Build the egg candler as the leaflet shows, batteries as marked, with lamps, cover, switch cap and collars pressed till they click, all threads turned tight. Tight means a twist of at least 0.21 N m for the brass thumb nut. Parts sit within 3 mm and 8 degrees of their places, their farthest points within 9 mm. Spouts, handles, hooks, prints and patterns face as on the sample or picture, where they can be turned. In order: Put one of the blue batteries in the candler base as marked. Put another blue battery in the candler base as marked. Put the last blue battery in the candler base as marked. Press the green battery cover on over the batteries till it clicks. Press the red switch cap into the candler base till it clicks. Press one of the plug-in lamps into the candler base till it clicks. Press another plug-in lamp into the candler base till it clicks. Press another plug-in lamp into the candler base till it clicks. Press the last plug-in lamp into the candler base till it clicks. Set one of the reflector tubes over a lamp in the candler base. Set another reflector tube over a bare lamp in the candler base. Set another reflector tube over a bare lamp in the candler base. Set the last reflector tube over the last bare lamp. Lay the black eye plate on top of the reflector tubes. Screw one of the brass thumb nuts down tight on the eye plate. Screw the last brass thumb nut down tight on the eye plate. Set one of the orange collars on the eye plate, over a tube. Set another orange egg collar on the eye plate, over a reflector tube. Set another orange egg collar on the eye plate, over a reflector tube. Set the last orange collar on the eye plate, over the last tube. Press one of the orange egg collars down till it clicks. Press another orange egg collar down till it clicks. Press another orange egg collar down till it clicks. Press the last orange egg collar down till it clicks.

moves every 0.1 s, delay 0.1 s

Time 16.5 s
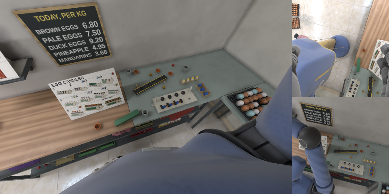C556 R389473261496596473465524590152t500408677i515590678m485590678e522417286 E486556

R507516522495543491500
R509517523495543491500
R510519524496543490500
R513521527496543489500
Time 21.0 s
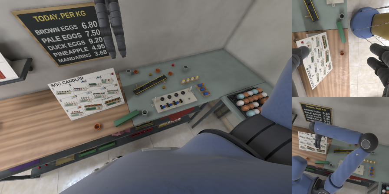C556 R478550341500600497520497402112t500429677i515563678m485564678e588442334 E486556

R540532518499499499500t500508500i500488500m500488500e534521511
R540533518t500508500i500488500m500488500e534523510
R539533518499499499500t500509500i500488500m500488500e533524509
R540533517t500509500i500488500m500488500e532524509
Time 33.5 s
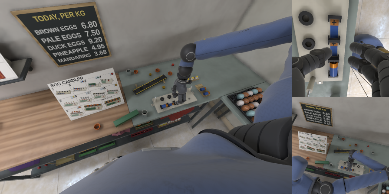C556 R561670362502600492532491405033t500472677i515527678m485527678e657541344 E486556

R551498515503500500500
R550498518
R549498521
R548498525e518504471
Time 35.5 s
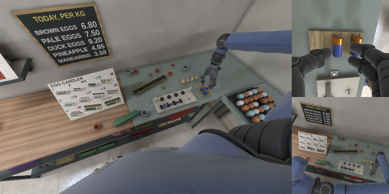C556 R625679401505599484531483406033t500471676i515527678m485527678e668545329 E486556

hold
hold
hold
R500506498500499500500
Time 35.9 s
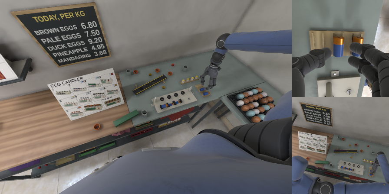C556 R625679401505599484531483406033t500471676i515527678m485527678e668545329 E486556

R500515498
R500519498
R499516499t500504500i500496500m500496500e495503508
R499510499t500505500i500495500m500495500
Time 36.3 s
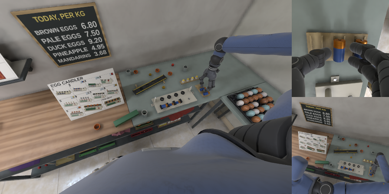C556 R625687401505599484532483407032t500472676i515527678m485527678e666547332 E486556

R499504499m500495500
Rt500505500i500495500m500495500
Rt500505500i500495500m500495500
Rt500500501i500495500m500499500
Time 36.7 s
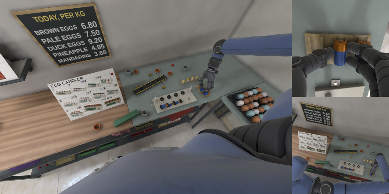C556 R625688401505599484532483407022t500477677i515522678m485522678e666547332 E486556

Rt500509496i500493497m500492497
Rt500520491i500485494m500484494
Rt500528486i500479491m500478491
R499496498
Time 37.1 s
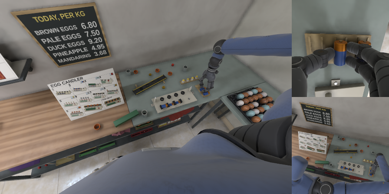C556 R625688401505599484532483407019t500479676i515520678m485520678e666547332 E486556

R498487497t500527488i500478491m500478491
R494477494501500500500t500526488
R483473484502500501500
R472474473504500501500
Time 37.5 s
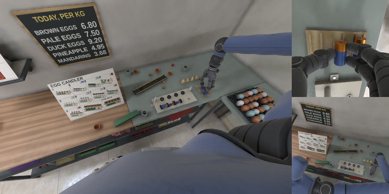C556 R622681398504599486532485406018t500480675i515520678m485520678e669546327 E486556

R463481464505500501500
R458488461505500502500
R455494461505500502500e507502487
R454496462504500502500e504500494
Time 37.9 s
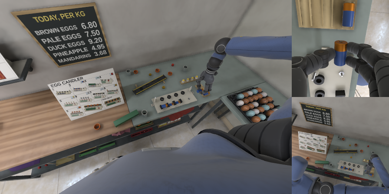C556 R606676383503600494532493406018t500480675i515520678m485520678e674546320 E486556

R452496466e495499508
R448497469500500501500e488497520
R446498474e482497529
R445497478498500500500e474496538
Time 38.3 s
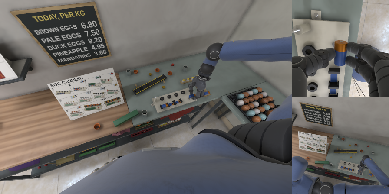C556 R585675371502600496532496405018t500480675i515520678m485520678e669544328 E486556

R444497483495500499500e465494548
R442497487494500499500e457495552
R443498489494500499500e454496550
R448500490494500499500e453497545
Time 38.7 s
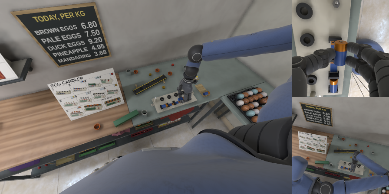C556 R564674365504599490532490406018t500480675i515520678m485520678e656542344 E486556

R460503492495500499500e464503533
R472506494e475506521
R487504496
R496500498499500501500
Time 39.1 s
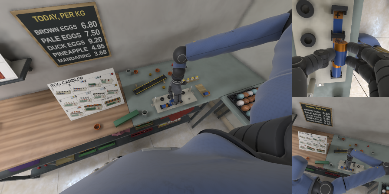C556 R549677362506599485532484407018t500480675i515520678m485520678e640542360 E486556

hold
hold
R498504499
R498509499500501500500
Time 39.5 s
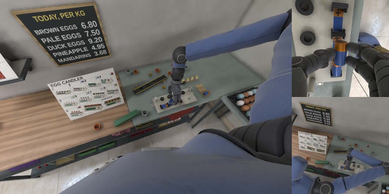C556 R548677362505599484532483407018t500480675i515520678m485520678e639543361 E486556

R499510499
R500509499
R500509499
R500509499
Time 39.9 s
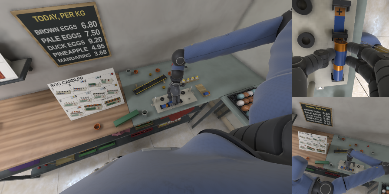C556 R549682362505598483531483407018t500480675i515520678m485520678e638546361 E486556

R499513499
R498516499
R498517498
R499521497e495510505
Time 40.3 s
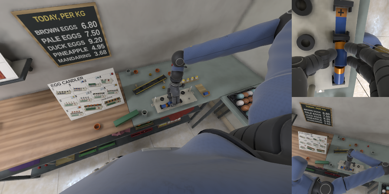C556 R549684363504598483531483407015t500483673i515518676m485523678e638548362 E486556

R499521496e495510504
hold
hold
hold
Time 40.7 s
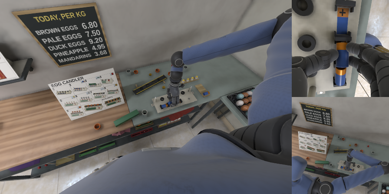C556 R549685364505598483531482407015t500486671i515520675m485525678e637547364 E486556

R499510495
R499501495
R499491495
R499482495501500500500
R498480496501500498500t500521491i500484494m500477491
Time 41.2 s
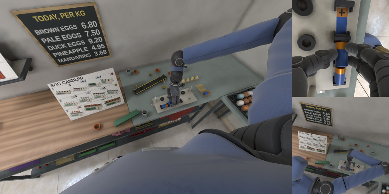C557 R549682362505598483531483407015t500483674i515518677m485523679e638545361 E486556

R498486497502500495500t500516494i500488496m500482494
R497494499503499491500t500518492i500487495m500480493
R497498500504498488500t500521491i500484494m500478492e460492526
R496499501505498486500t500524488i500482493m500476490
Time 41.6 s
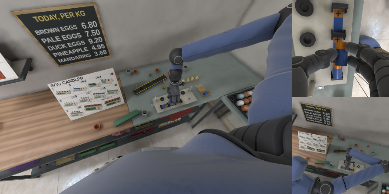C556 R548678362513598487530483406015t500483674i515518677m485523679e628542368 E486556

R496499500505498485500e443489531
R497499499504499487500e447488526
R499498499503499490500e460488518
R500498499
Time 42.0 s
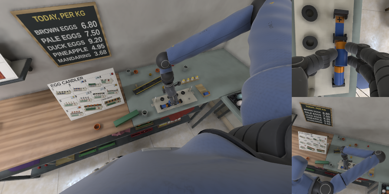C557 R548678362532595493529483406015t500483674i515518677m485523679e608537378 E486556

hold
hold
hold
hold
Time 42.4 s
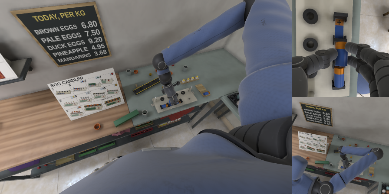C556 R548678362534594494529483406015t500483674i515518677m485523679e606537379 E486556

hold
R498503497
R497507496
R498509497
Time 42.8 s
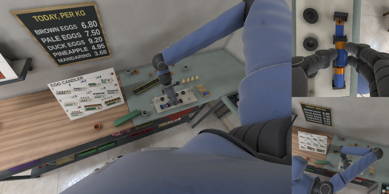C556 R548679362534594494529483406015t500483674i515518677m485523679e605538380 E486556

R499509498
R499509499
R499509499
R499511499
